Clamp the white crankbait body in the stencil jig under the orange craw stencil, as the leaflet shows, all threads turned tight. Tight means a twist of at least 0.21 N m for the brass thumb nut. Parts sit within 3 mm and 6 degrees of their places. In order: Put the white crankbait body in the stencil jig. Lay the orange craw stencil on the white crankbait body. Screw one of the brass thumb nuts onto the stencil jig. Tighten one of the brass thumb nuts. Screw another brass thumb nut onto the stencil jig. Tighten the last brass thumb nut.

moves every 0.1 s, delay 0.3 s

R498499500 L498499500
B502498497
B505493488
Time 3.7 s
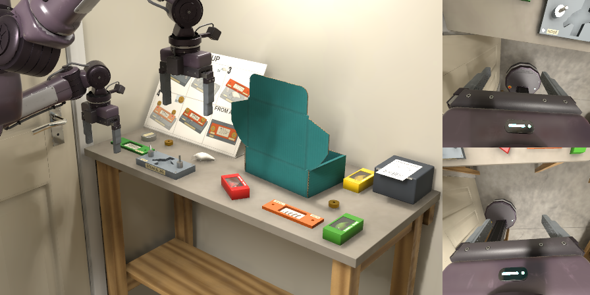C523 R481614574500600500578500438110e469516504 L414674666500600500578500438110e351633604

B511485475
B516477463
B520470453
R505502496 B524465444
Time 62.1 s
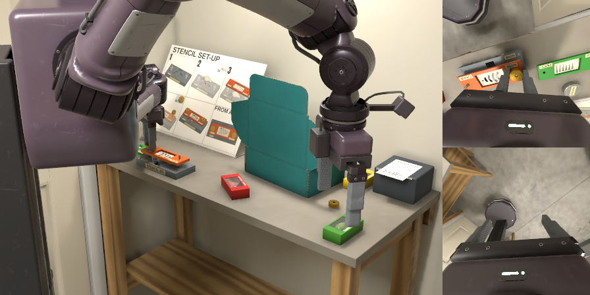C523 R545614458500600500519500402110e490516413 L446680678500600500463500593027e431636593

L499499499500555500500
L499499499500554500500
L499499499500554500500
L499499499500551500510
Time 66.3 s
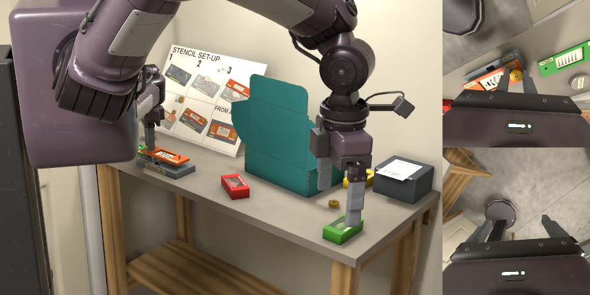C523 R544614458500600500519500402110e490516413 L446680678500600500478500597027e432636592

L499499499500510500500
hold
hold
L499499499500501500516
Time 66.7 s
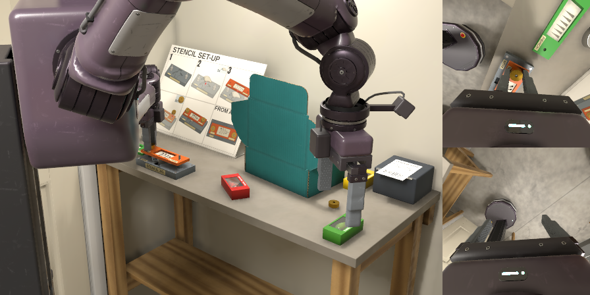C523 R545614458500600500519500402110e490516413 L446680678500600500533500594027e434637590

hold
hold
hold
hold
hold
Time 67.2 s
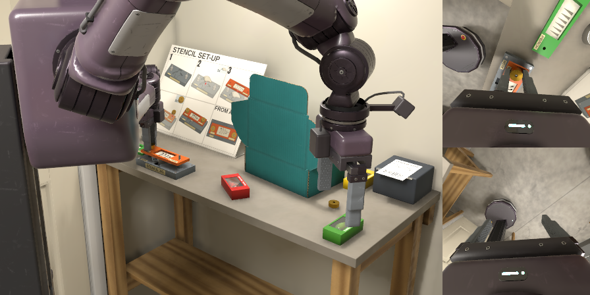C523 R545614458500600500519500402110e490516413 L446680678500600500535500594031e434637590

hold
L499493499
L500488499
L505489495501500500500
L513492488501501501500
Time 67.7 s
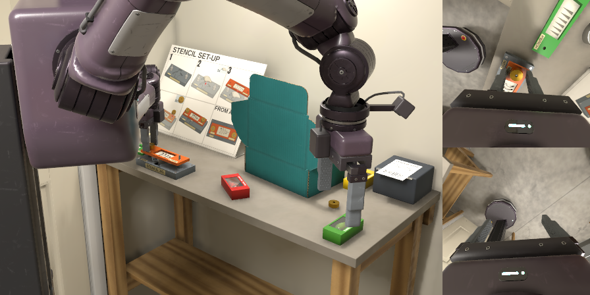C523 R545614458500600500519500402110e490516413 L446679678500600500536500593043e434637590

L525493478502502503500
L535493470503502504500e491504483
L542494464503503504500
L545494461503505504500
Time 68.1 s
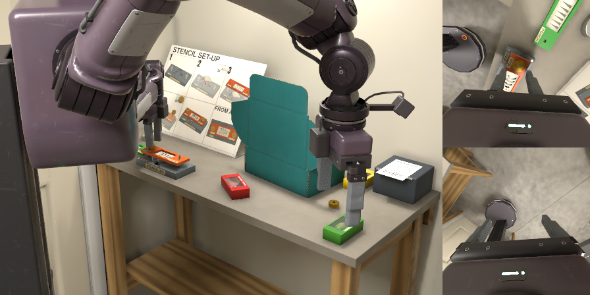C523 R544614458500600500519500402110e490516413 L451675675499600501537499593043e433637589

L545495460503507503500
L546495460503508503500
L546495460504510504500
L546495460504513504500
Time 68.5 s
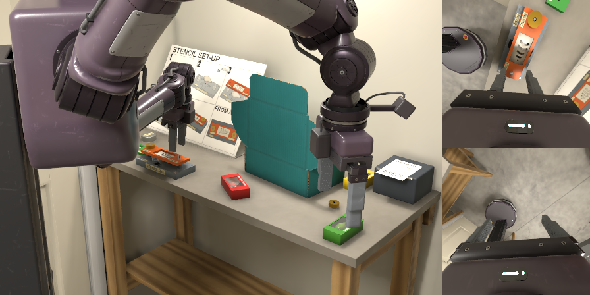C523 R545614458500600500519500402110e490516413 L470673659492599507543497590043e427638583

L546495460504516503500
L546495460504519503500
L547496460504523502500
L547497460505527502500
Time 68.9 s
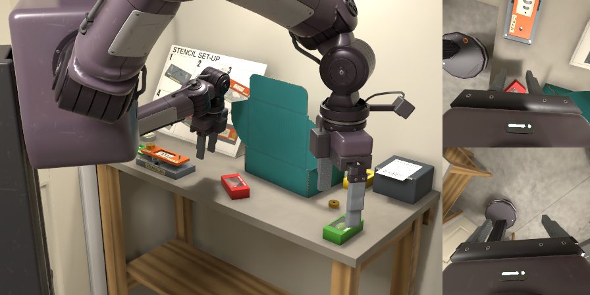C523 R545614458500600500519500402110e490516413 L491671641488598515558495581043e423637586

L547497460505530501500
L548498461505533501500
L550500462505534501500
L552503463505534500500
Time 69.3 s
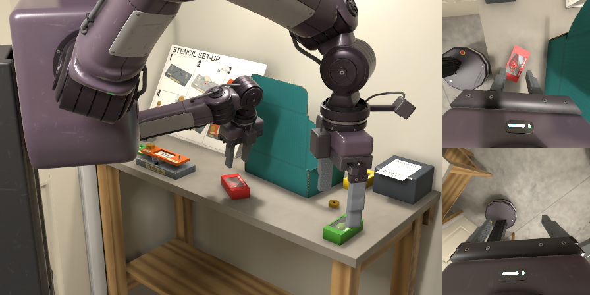C523 R545614458500600500519500402110e490516413 L512670623491596526584493554043e429635593

L554506468504530500500
L557509473504524501500
L558513482503511501500
L556516491502498502500
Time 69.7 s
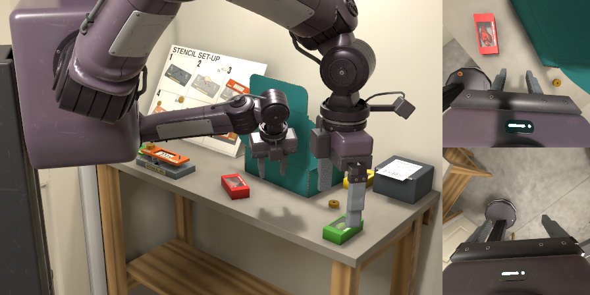C523 R545614458500600500519500402110e490516413 L535671607505594535600493507043e441634596

L549516499501489502500
L539515504501484502500
L530512506500484502500
L520508506500487501500
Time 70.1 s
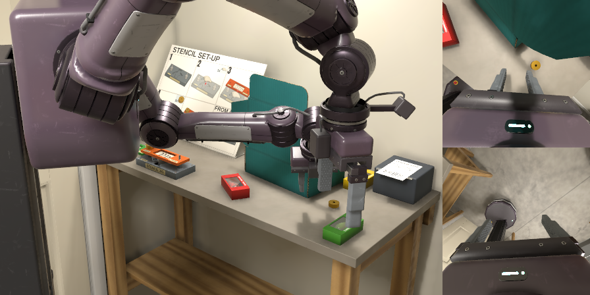C523 R545614458500600500519500402110e490516413 L560677600504592538600497497043e464630592

L511505505500491500500
hold
hold
L498499502
